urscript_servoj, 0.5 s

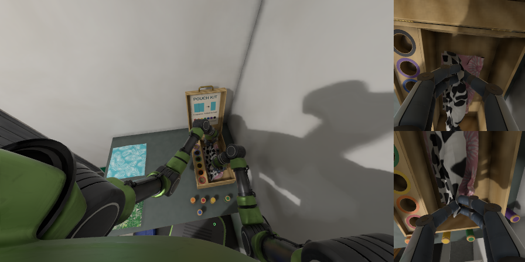R joints -18 -1 104 38 -101 95, 414 -49 96, 2 -5 -100, 35 -93 5, 0, tips 0 -8 145, 12 6 145, -12 6 145. L joints -15 19 76 33 -72 122, 591 26 89, 0 0 -100, 36 -93 0, 0, tips 0 9 145, 12 -6 145, -12 -6 145. Torso joints 723. Base. Camera 105 15 918, 56 12 -82, 22 -98 0
servoj([-0.3195, -0.0262, 1.8074, 0.6597, -1.7589, 1.6602]) # right
rq_move(255) # right
set_thumb([0.000, -0.008, 0.145]) # right
set_index([0.012, 0.006, 0.145]) # right
set_middle([-0.012, 0.006, 0.145]) # right
servoj([-0.2598, 0.3253, 1.3322, 0.5786, -1.2538, 2.1276]) # left
rq_move(255) # left
set_thumb([0.000, 0.009, 0.145]) # left
set_index([0.012, -0.006, 0.145]) # left
set_middle([-0.012, -0.006, 0.145]) # left
set_torso([0.723])
set_base([0.000, 0.000, 0.0000])

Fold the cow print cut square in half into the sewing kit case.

servoj([-0.2732, -0.0276, 1.7106, 0.6023, -1.7099, 1.5572]) # right
rq_move(254) # right
set_thumb([0.000, -0.006, 0.144]) # right
set_index([0.012, 0.004, 0.144]) # right
set_middle([-0.012, 0.004, 0.145]) # right
servoj([-0.2996, 0.3817, 1.1476, 0.5944, -1.1224, 2.0860]) # left
set_thumb([0.000, 0.006, 0.144]) # left
set_index([0.012, -0.004, 0.144]) # left
set_middle([-0.012, -0.005, 0.144]) # left
set_base([0.000, 0.000, -0.0001])
